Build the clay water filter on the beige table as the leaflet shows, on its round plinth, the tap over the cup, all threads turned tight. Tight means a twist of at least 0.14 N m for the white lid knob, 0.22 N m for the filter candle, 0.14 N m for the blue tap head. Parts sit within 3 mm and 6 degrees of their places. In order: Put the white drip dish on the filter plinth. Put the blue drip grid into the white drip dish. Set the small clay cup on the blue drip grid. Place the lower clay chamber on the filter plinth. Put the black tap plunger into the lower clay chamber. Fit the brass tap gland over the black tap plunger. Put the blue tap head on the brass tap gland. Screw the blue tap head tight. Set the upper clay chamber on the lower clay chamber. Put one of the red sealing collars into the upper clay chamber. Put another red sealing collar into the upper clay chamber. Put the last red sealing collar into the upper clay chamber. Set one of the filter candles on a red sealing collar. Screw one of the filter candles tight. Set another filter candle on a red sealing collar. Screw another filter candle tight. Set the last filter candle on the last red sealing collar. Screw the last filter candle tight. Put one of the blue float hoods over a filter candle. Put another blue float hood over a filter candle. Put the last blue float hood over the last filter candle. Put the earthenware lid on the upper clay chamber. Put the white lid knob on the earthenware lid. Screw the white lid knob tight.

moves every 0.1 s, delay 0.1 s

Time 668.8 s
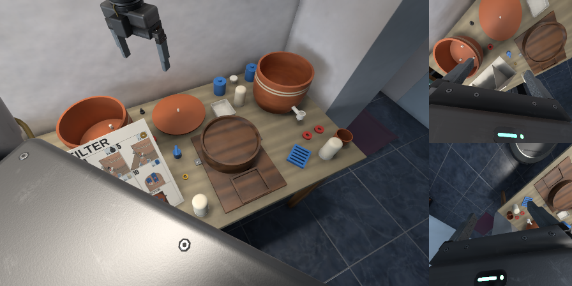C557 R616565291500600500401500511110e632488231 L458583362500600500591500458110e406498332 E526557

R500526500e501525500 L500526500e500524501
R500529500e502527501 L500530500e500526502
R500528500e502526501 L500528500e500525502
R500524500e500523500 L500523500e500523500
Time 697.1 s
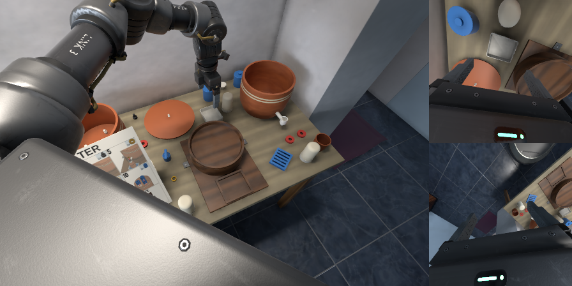C558 R616565291500600500401500511110e632489231 L496651398499600500549500413110e459553358 E526557

L503534503
L501518501
hold
hold
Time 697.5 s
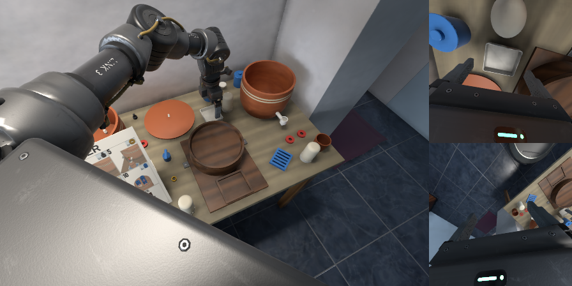C558 R616565291500600500401500511110e632489231 L498666399500600500544500410110e466565355 E526557

L500499500500500500500
hold
L500500500
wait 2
L500509499
L500519498
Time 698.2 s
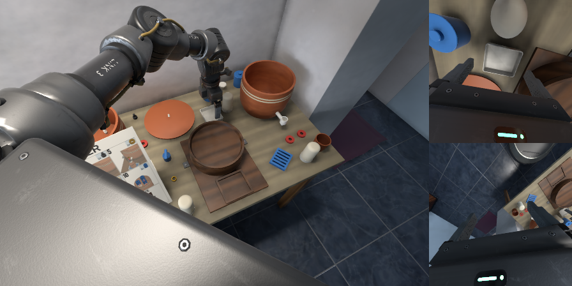C558 R616565291500600500401500511110e632489231 L498666399500600500544500410110e466565355 E526557

L500523497
L500519499500500500500
L500516499
L500513500
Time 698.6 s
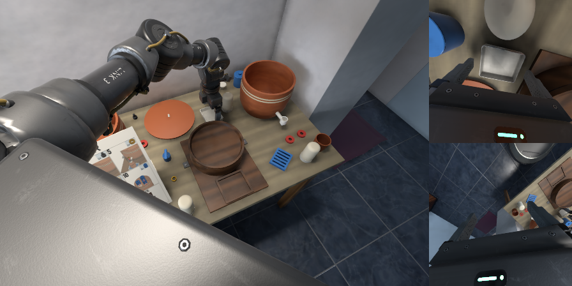C558 R616565291500600500401500511110e632489231 L498674399500600500545500410110e468572353 E526557

L500508500
hold
hold
L500500500500500500476
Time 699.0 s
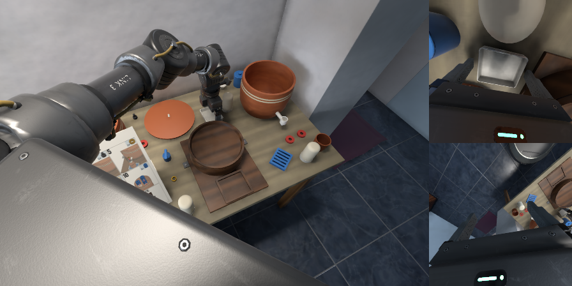C558 R616565291500600500401500511110e632489231 L498678399500600500544500410110e471575352 E526557

hold
hold
hold
hold
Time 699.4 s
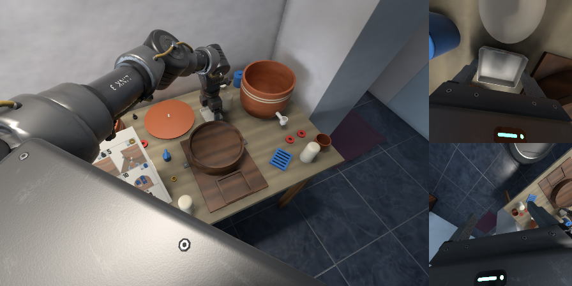C558 R616565291500600500401500511110e632489231 L498678399500600500544500410089e471575352 E526557

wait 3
L499495500
L499489500
L500475499500501500500
L501462496500503500500
